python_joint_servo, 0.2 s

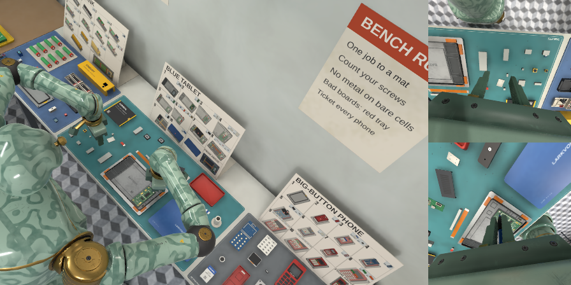R joints 82 31 -85 106 114 -105 -31, 436 -93 73, -8 8 -99, -67 -74 0, 11. L joints 85 52 -89 123 110 -104 93, 406 210 85, 0 0 -100, 18 98 0, 43. Torso joints 293. Base. Camera 57 -499 1282, 48 27 -84, 68 -72 15
right.servo_j([1.431, 0.543, -1.490, 1.849, 1.982, -1.835, -0.540])
right.gripper.move(0.011)
left.servo_j([1.480, 0.916, -1.546, 2.141, 1.926, -1.823, 1.621])
left.gripper.move(0.043)
torso.move(0.293)
base.move(0.000, 0.000, 0.000)

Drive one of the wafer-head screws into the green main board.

right.servo_j([1.473, 0.566, -1.554, 1.904, 1.915, -1.750, -0.036])
right.gripper.move(0.000)
left.servo_j([1.481, 0.914, -1.546, 2.139, 1.926, -1.824, 1.622])
